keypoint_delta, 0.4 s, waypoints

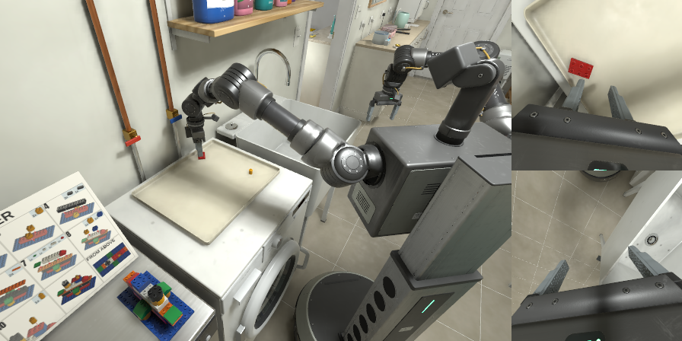R 608 592 1141, 0 100 0, -99 0 -15, 110. L -218 668 941, 0 100 -1, 32 -1 -95, 45. Base. Camera 733, 2 63 77, 100 -3 0

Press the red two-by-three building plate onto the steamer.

R500500499 L500514537492502500507500504 B500500500
